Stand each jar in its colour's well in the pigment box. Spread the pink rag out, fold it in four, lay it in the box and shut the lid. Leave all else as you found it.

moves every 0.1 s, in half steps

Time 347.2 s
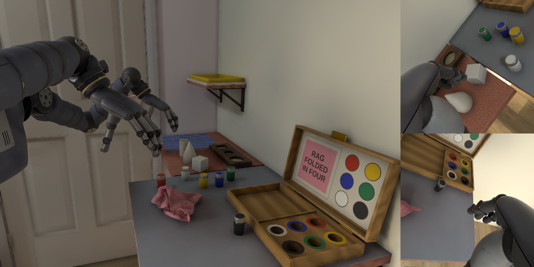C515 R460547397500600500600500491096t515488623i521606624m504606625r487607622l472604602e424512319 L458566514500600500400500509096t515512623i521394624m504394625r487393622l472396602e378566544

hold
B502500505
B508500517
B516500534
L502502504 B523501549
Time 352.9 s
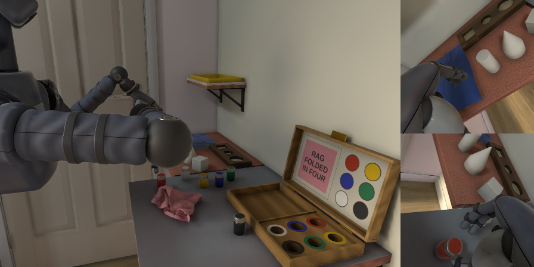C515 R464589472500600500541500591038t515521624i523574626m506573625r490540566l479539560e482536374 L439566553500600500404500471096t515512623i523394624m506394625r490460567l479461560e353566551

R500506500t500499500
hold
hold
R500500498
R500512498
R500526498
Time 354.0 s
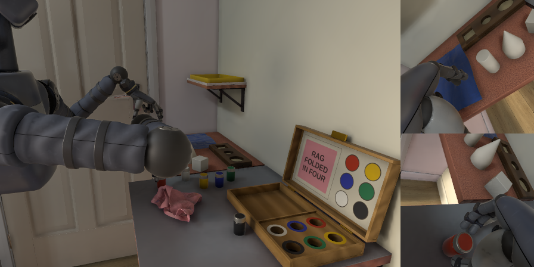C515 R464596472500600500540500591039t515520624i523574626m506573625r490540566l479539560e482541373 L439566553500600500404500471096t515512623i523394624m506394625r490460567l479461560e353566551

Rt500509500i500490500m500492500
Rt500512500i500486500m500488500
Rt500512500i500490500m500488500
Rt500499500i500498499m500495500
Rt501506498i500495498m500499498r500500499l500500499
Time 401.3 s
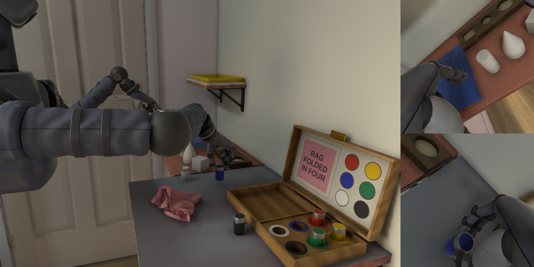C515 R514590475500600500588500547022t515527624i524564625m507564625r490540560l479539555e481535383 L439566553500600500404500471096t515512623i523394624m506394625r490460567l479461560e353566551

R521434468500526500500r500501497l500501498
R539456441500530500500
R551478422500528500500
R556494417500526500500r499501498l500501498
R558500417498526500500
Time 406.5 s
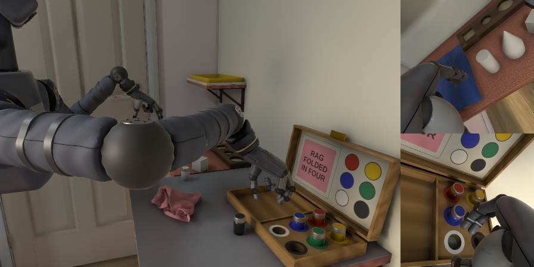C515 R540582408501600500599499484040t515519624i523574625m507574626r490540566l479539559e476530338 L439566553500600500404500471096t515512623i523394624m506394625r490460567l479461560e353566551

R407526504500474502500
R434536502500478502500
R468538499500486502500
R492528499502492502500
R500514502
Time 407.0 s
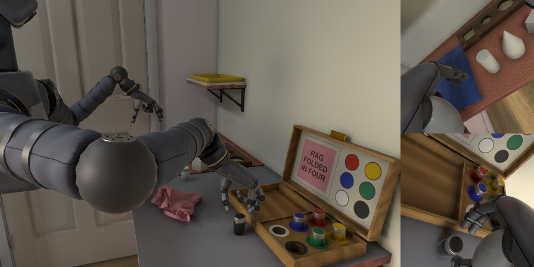C515 R522590408500600500600500503040t515519624i523574625m507574626r490540566l479539560e472533330 L439566553500600500404500471096t515512623i523394624m506394625r490460567l479461560e353566551

hold
hold
hold
R500512498
R500524498
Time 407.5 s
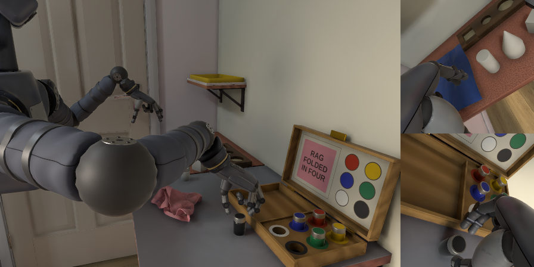C515 R522592408500600500600500503040t515519624i523574625m507574626r490540566l479539560e472534330 L439566553500600500404500471096t515512623i523394624m506394625r490460567l479461560e353566551

R500528498
R500526500
R500516502
hold
R500500500
Rt500504500i500496500m500495499
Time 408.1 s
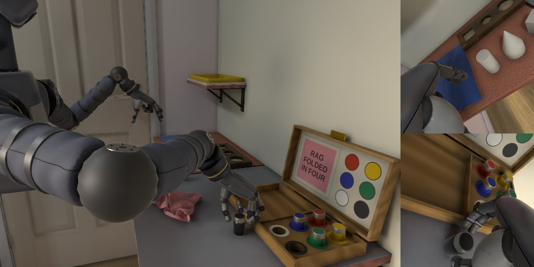C515 R522597408500600500600500503040t515519624i523574625m507574626r490540566l479539560e472536331 L439566553500600500404500471096t515512623i523394624m506394625r490460567l479461560e353566551

Rt500512500i500488500m500487499
Ri500488500m500487500
Ri500495500m500496500
Rt500504499i500500499m500500499
Rt501512496i499497498m499497497r500500497l500501498
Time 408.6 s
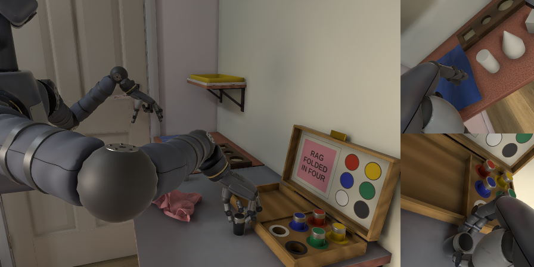C515 R522597408500600500600500503025t515526625i524566626m507566626r490540566l479539560e472536331 L439566553500600500404500471096t515512623i523394624m506394625r490460567l479461560e353566551

Rt502517494i499492497m499492496l501500497
Rr500500497l501500497
R500496500t501517495i499490497m500490496r500500497l501501497
R500486500500502500500m500490497r500500497l501500497
R500472500500506500500r500500497l500500498
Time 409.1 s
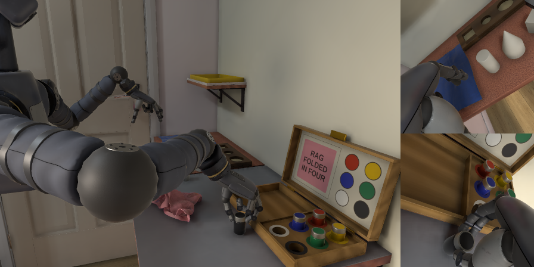C515 R522596408500600500600500503023t515528624i524566625m506566625r490540561l479540556e472536331 L439566553500600500404500471096t515512623i523394624m506394625r490460567l479461560e353566551

R500448500500510500500r500500497l500500498
R507428495498516500500
R530434477498522500500r500501498l500501498
R554454459500524500500
R571478446500522500500
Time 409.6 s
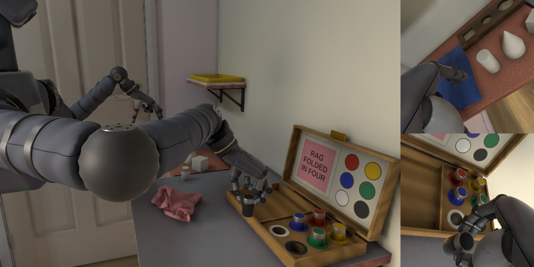C515 R528581404500600500599500486023t515528624i524565625m506565625r491541558l479540552e473530332 L439566553500600500404500471096t515512623i523394624m506394625r490460567l479461560e353566551

R578492441500520500500r499501499l500501499
R578498441500520500500
R575504444500520498500
R560522455500520498500r500501499l500501499
R541538467498520498500
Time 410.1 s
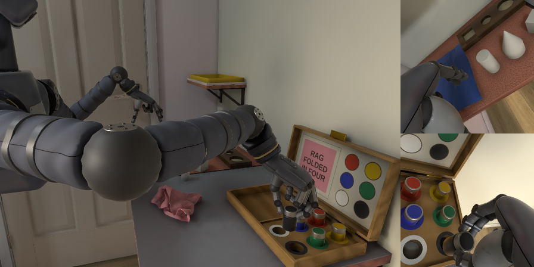C515 R548582388500600500594501467023t515528624i524565625m506565625r490542557l478541551e474531333 L439566553500600500404500471096t515512623i523394624m506394625r490460567l479461560e353566551

R522540484498514500500
R506530497500508500500
R500516500
hold
R498500500500500498500
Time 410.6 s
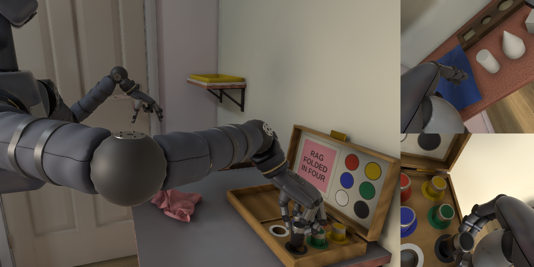C515 R551588386500600500592500460023t515528624i524565625m506565625r490542556l478542551e475533335 L439566553500600500404500471096t515512623i523394624m506394625r490460567l479461560e353566551

hold
hold
R500506502
R502516504
R502522504
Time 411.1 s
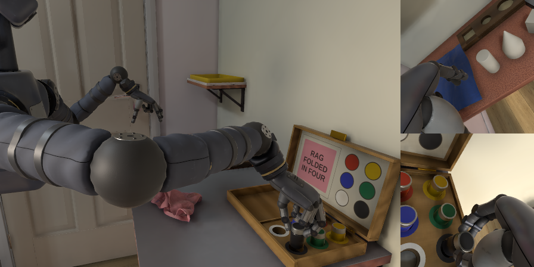C515 R551590386500600500592500460023t515528624i524565625m506565625r490542556l478542551e475534335 L439566553500600500404500471096t515512623i523394624m506394625r490460567l479461560e353566551

R500524502
R500522500
R500518500
R498510500
hold
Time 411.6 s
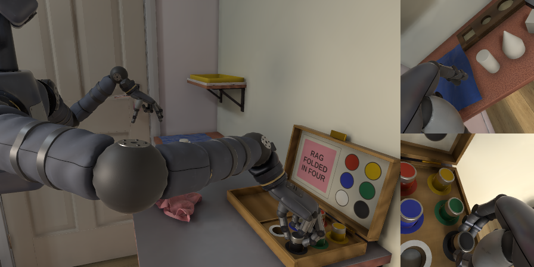C515 R551595387500600500592500460023t515528624i524565625m506565625r490542556l478542551e475536336 L439566553500600500404500471096t515512623i523394624m506394625r490460567l479461560e353566551

hold
Rt501513497i499493499m500493497r500501500
Rt500504499i500498499m500497499r500501500
Rt500499500i500501500m500501500r500499500
Rt500498500i500502500m500502500r500499500
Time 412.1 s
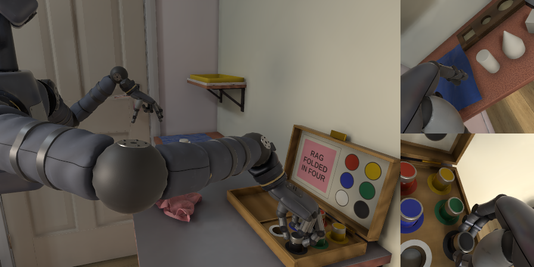C515 R551595387500600500592500460026t515526624i524567625m506566625r490542556l478542551e475536336 L439566553500600500404500471096t515512623i523394624m506394625r490460567l479461560e353566551

Rt500497500i500503500m500503500
Rt500496500i500504500m500504500
Rt500495500i500506500m500506500r500500503l500498504
Rr500499503l500499503
Rr500499507l501498506
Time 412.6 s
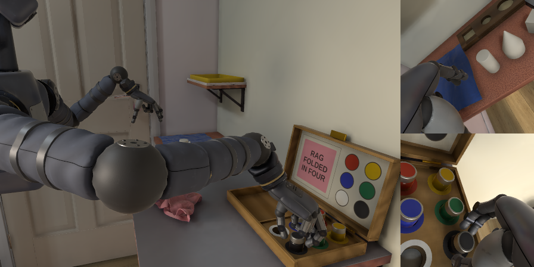C515 R551595387500600500592500460037t515521624i524573625m506573625r490541559l478541554e475536336 L439566553500600500404500471096t515512623i523394624m506394625r490460567l479461560e353566551

Rr500499505l501500503
R500498500l500500503
R500484500500496500500r500500502l500500502
R500468502500492500500r500500502
R493446511500484500500r500500502
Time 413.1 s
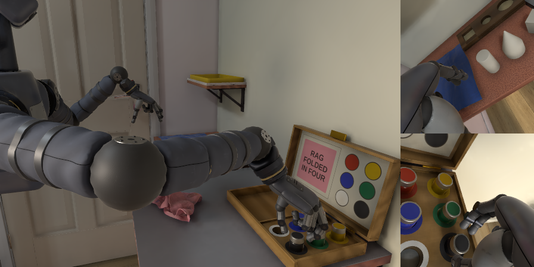C515 R551591387500600500593500464038t515520624i524574625m506574625r490541565l478540558e474535335 L439566553500600500404500471096t515512623i523394624m506394625r490460567l479461560e353566551

R481432528500476500500r500500502l500500501
R461452555500474500500
R445482579500476500500e507486513
R440498591500476502500l501499501
R440500591500474502500
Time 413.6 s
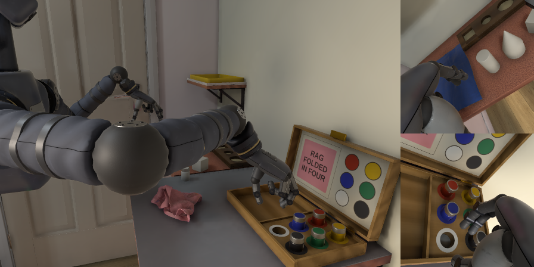C515 R539582406500600500599500487038t515520624i524574625m506574625r490541566l479539559e475530336 L439566553500600500404500471096t515512623i523394624m506394625r490460567l479461560e353566551

R440502591500474500500
R440502589500476500500
R440500589500476500500
R440500591500474500500
R438500591500474502500
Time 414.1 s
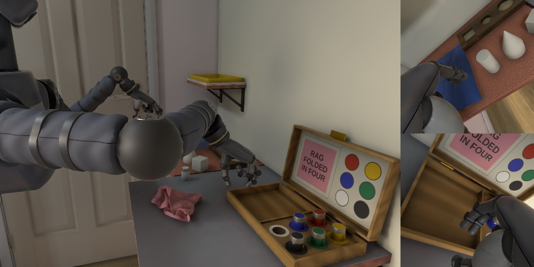C515 R522582431501600499599500512038t515520624i524574625m506574625r490541566l479539560e479530347 L439566553500600500404500471096t515512623i523394624m506394625r490460567l479461560e353566551

R438500589500476502500
R440500589502476500500
R440500589502474500500
R440500589500474500500
R440498591500476500500
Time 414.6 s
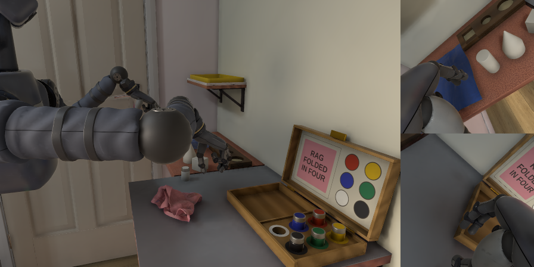C515 R505582456500600499594500535038t515520624i524574625m506574625r490541566l479539560e482531364 L439566553500600500404500471096t515512623i523394624m506394625r490460567l479461560e353566551

R440498591500476500500
R440500589502474500500
R438500589502474500500
R440502587500476500500
R447514580500474500500
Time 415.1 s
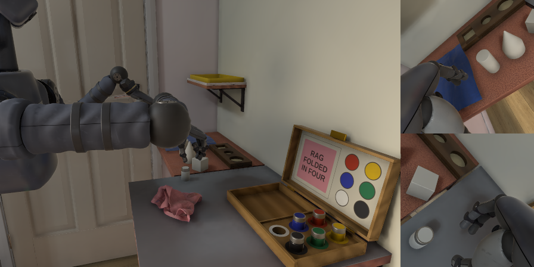C515 R489583481500600499583500556038t515520624i524574625m506574625r490541566l479539560e481531385 L439566553500600500404500471096t515512623i523394624m506394625r490460567l479461560e353566551

R454530568500474500500
R472536540502480500500
R491532513502488500500
R500520498
hold
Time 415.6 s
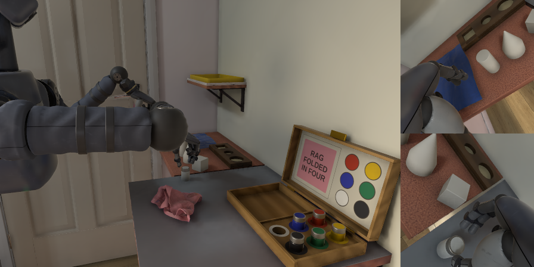C515 R484590488500600500575500567038t515520624i524574625m506574625r490541566l479539560e479535392 L439566553500600500404500471096t515512623i523394624m506394625r490460567l479461560e353566551

hold
hold
R500512500
R500524500
R500530500
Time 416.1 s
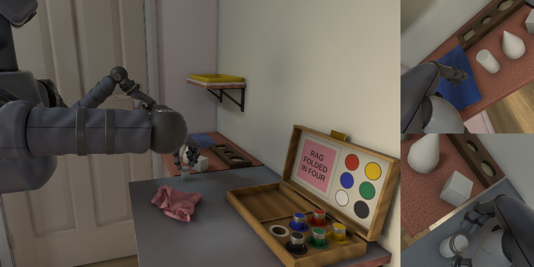C515 R484593489500600500575500567038t515520624i524574625m506574625r490541566l479539560e479536392 L439566553500600500404500471096t515512623i523394624m506394625r490460567l479461560e353566551

R500526500
R500516500
hold
hold
Rt500503500i500496500m500496500
Rt500511500i500488500m500488500
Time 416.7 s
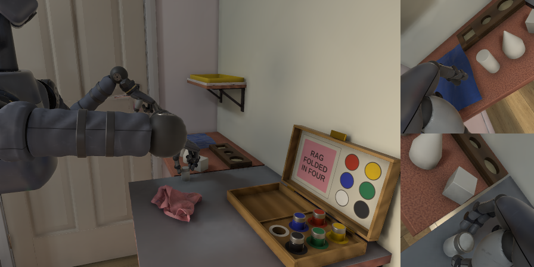C515 R484597489500600500575500567038t515520624i524574625m506574625r490541566l479539560e479538392 L439566553500600500404500471096t515512623i523394624m506394625r490460567l479461560e353566551

Rt500511500m500488500
Rt500510500i499495500m500495500
Rt500502499m500498499
Rt501509497i499496498m500495497r500500498l500500498
Rt502515495i499491497m499491496r500500497l500500497
Rt502519494m499490496l501500497
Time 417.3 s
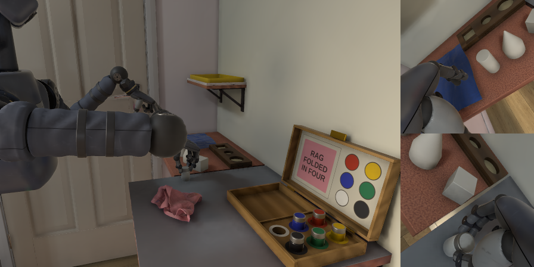C515 R484597489500600500575500566023t515527624i524564625m506565625r490540564l479539557e479538392 L439566553500600500404500471096t515512623i523394624m506394625r490460567l479461560e353566551

R500496500i499492498r500500497l501501497
R500484500500504500500r500500497
R500466498500508500500t501517495i498491498l500500498
R503438494500516500500r500500497l500500498
R511418485500524500500
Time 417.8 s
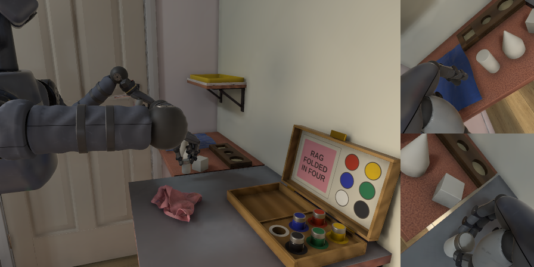C515 R485587488500600500581500559022t515528624i523564625m506565625r491540560l479540554e479534393 L439566553500600500404500471096t515512623i523394624m506394625r490460567l479461560e353566551

R530436456500528500500i499491497r499500497l500501498
R552466428500530500500
R564488413500530502500
R566496409500528502500r500501498l500501499
R564500411498528500500
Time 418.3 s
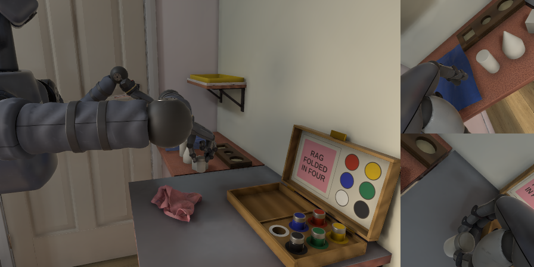C515 R498580469499600500593500537022t515528624i524564625m506565625r490540558l478541552e482528379 L439566553500600500404500471096t515512623i523394624m506394625r490460567l479461560e353566551

R564500411498528500500
R564500411500526500500e502508434
R564500411500526500500r500502499l500501499
R564500409500528500500
R564498411500528500500
